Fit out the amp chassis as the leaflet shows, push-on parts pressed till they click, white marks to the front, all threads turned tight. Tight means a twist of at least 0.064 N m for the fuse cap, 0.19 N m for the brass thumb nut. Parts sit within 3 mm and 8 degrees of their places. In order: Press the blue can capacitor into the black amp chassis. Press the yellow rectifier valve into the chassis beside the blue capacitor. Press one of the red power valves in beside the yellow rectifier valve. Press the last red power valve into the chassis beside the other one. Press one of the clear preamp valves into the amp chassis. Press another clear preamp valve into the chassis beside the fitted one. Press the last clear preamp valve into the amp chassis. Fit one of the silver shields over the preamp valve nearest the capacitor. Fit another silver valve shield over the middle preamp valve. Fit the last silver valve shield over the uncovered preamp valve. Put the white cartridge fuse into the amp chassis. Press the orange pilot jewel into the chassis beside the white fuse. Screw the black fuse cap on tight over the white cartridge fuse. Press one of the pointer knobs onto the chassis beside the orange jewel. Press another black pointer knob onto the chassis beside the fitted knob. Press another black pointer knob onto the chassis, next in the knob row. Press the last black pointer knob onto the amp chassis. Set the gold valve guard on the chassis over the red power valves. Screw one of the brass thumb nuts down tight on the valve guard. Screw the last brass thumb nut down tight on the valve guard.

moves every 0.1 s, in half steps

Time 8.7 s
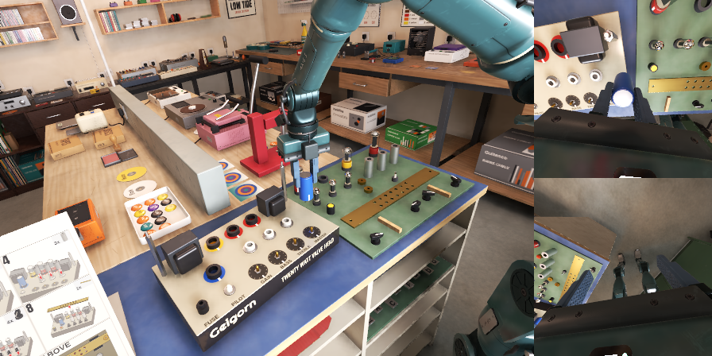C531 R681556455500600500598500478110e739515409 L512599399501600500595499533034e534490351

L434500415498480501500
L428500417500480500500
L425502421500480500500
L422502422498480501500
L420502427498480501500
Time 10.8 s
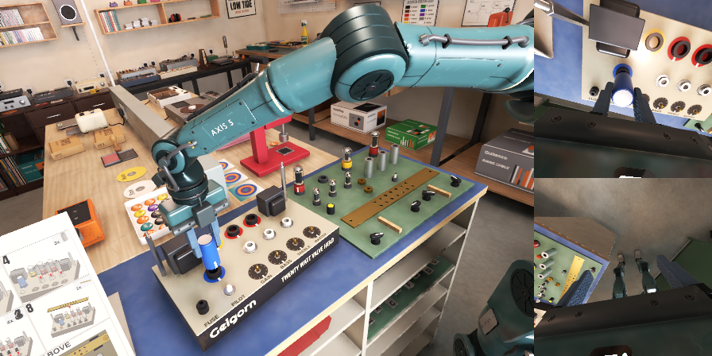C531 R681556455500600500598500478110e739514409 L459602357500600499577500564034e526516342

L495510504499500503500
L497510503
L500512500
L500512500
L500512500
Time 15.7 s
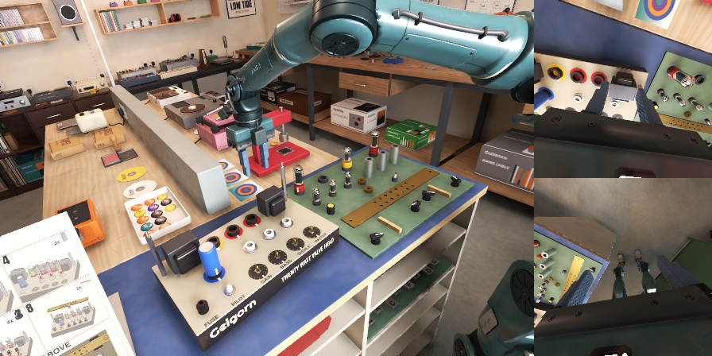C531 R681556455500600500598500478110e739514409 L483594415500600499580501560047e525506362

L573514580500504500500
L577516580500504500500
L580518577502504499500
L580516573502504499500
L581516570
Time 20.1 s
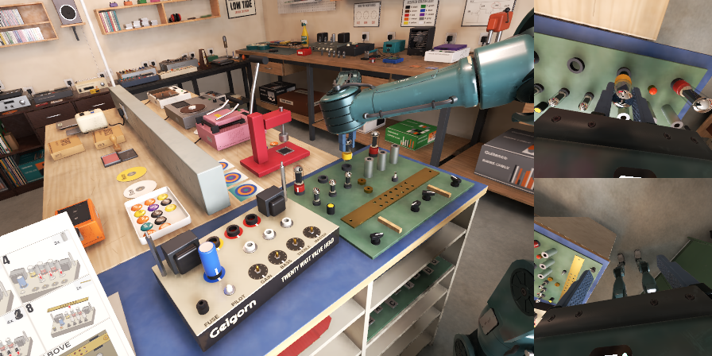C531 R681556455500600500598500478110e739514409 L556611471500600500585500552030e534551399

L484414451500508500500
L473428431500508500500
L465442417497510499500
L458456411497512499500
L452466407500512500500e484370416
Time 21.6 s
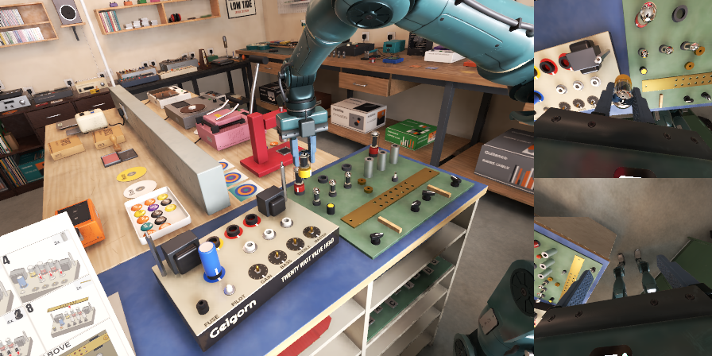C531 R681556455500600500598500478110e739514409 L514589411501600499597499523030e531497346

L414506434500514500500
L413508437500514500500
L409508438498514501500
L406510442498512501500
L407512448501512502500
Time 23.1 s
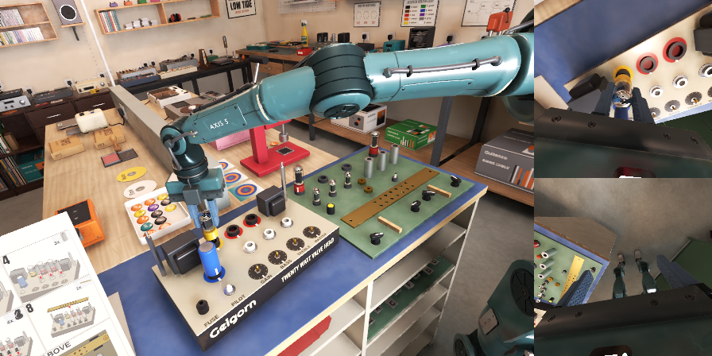C531 R681556455500600500598500478110e739514409 L454604379500600499600500498030e522527355

hold
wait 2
L498502501500502500500
L499506503503504501500
L500510504503504501500
L500512500
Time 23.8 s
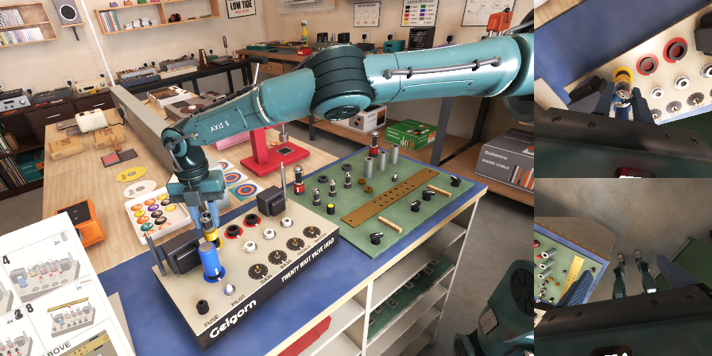C531 R681556455500600500598500478110e739514409 L454606380500600500600500497030e522527355

L500512500
L500512500
L500514500
L500516500
L500518500
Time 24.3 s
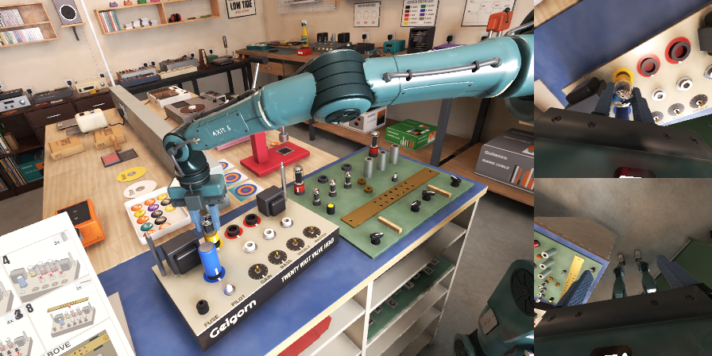C531 R681556455500600500598500479110e739514409 L454608380499600501600501496030e522529356

L500522500
L498524501
L498528501
L496504502500500500500
L498504501
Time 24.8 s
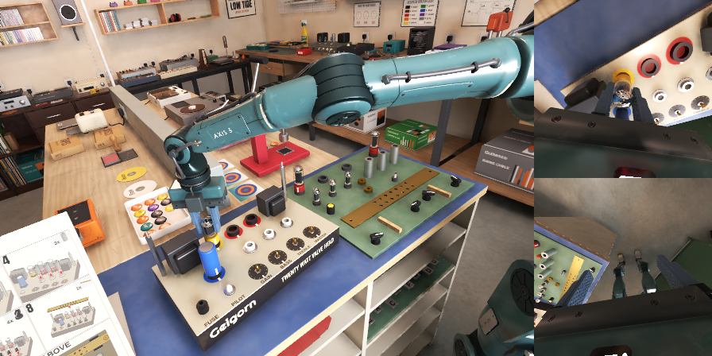C531 R682556455500600500598500478110e739515409 L454609380499600501600501496030e522530357

hold
hold
hold
hold
hold
L500500500
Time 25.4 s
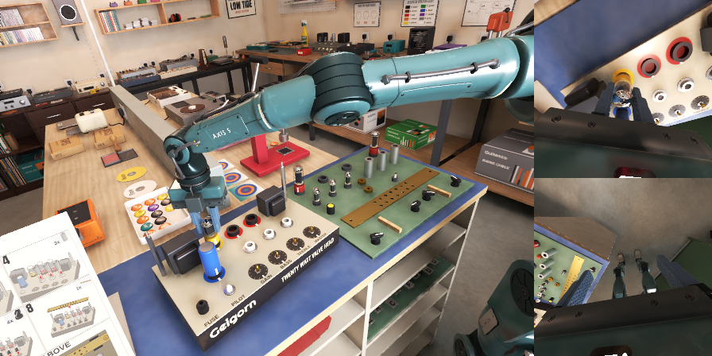C531 R681556455500600500598500478110e739514409 L454609380500600501600501496030e522530356

L500496500
hold
hold
hold
L500500500500500500510
L500502500500500500508
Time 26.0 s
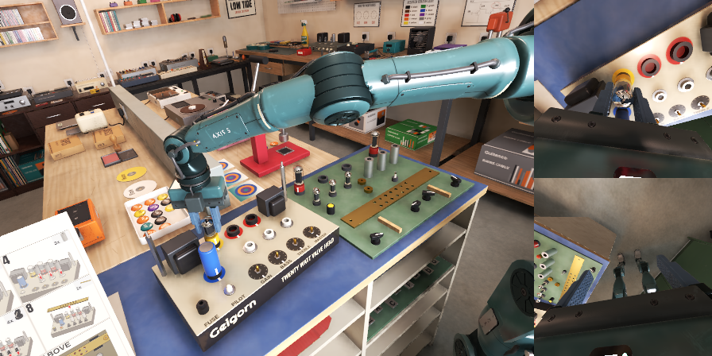C531 R681556455500600500598500478110e739514409 L454609380499600501600501496038e522529355

hold
hold
hold
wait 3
L500478500
L500450500
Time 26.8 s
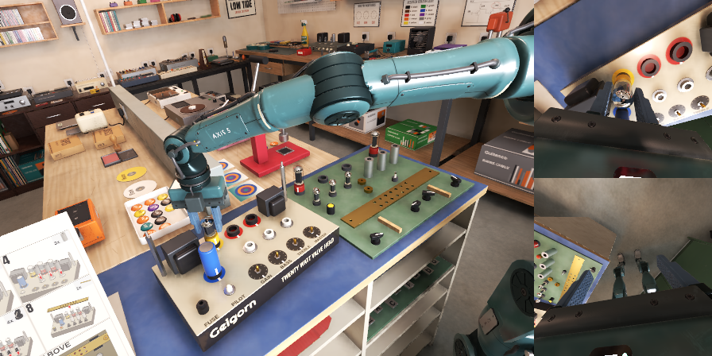C531 R681556455500600500598500478110e739514409 L454608380500600501600500496038e522529355

L501420502
L505410513
L520438548500502500500
L537478584500502500508
L550506603500502500500
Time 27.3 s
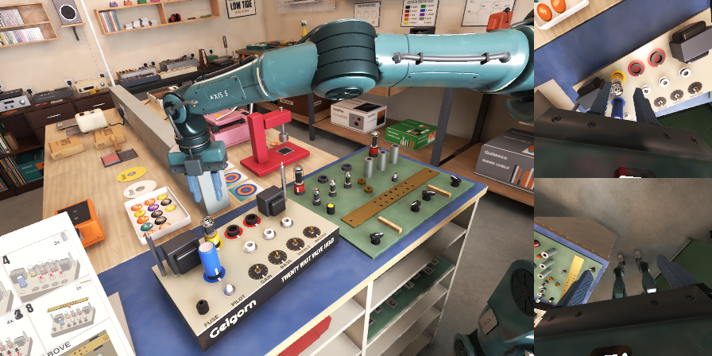C531 R681556455500600500598500478110e739514409 L458592389499600501600501496040e523519353

L556514602500502500500
L562516596
L567516591500504500500
L571516587
L575518586499504498500
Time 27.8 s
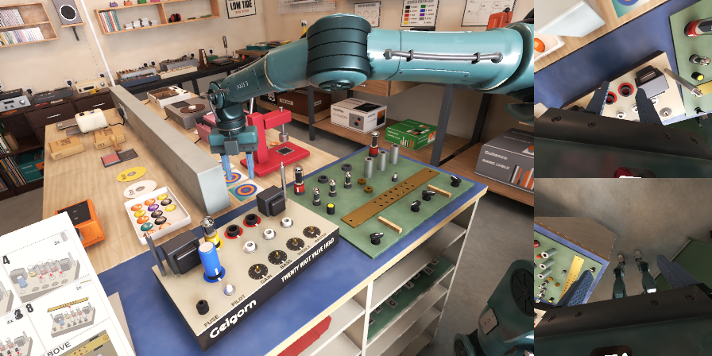C531 R681556455500600500598500478110e739514409 L475596414499600500600501493046e523518359

L578518582
L580518577500502500500
L583520574500502500500
L588520569
L590522564500502500500
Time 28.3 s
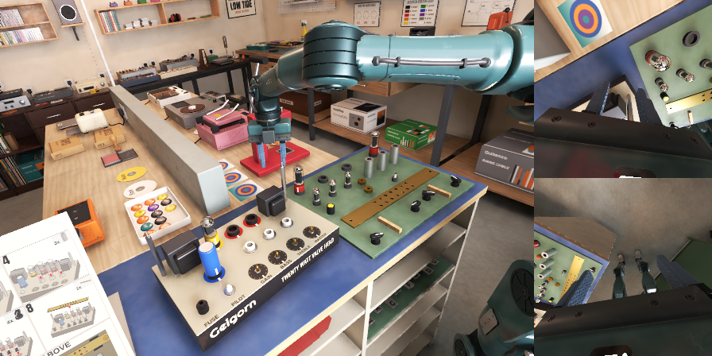C531 R681556455500600500598500478110e739514409 L497601434499600500600501491046e522521367

L586524555500502500500
L567524541
L545520524
L524512510
hold
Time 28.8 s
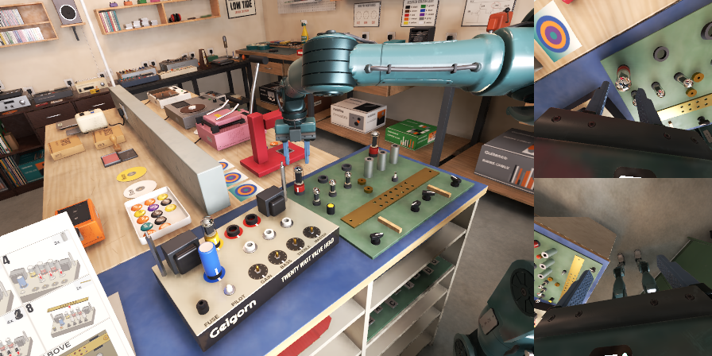C531 R681556455500600500598500479110e739514409 L512606443499600500600501491046e522524373

L500500500
hold
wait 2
L500508500501502497500
L497520499
L497532499
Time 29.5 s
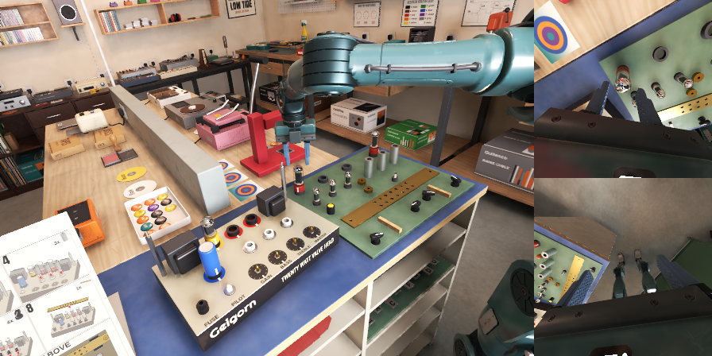C531 R681556455500600500598500478110e739514409 L512608443501600500599499490046e523525373

L500536500
L501536502
L500532500
L500526500
L500520500
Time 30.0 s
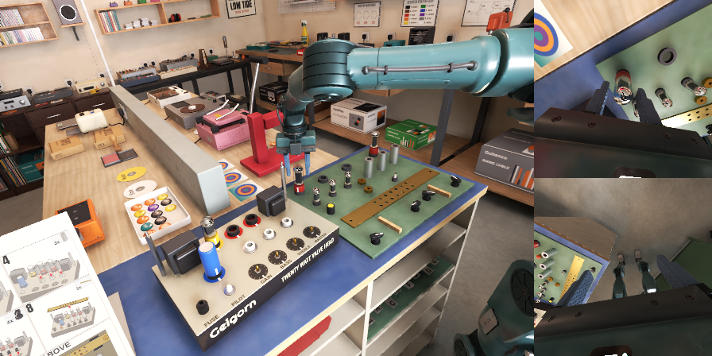C531 R681556455500600500598500478110e739514409 L512617443501600500599499490046e523527376

L500512500
hold
hold
L500498500500500500473
hold
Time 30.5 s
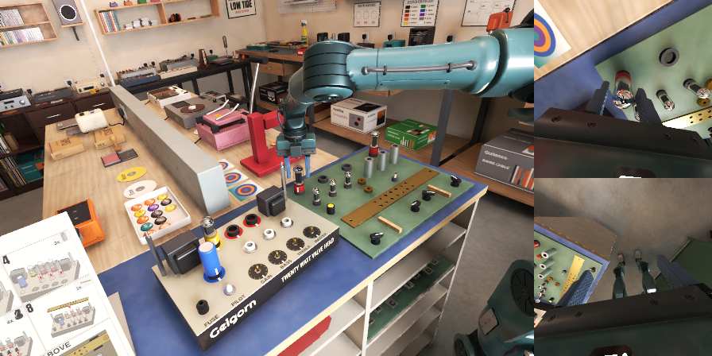C531 R681556455500600500598500478110e739514409 L512618443501600500599499490043e523528377

L500500500
hold
hold
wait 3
L500488500
L499474498
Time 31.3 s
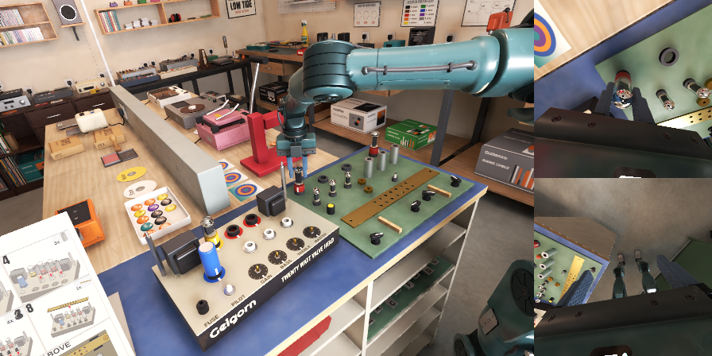C531 R681556455500600500598500478110e739514409 L512618443501600500599499490030e523527377

L494450496500498500500
L485434489500492500500
L459436476500484500500
L433450463500474500500
L415464458499466498500
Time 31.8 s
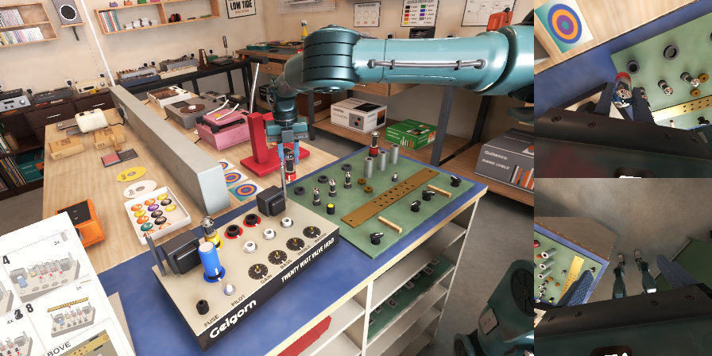C531 R681556455500600500598500478110e739514409 L504603438500600500600500501030e522522370

L408476456500462500500
L407482454500458500500
L408486452500454500500
L413488448500452500500
L414490441499452503500
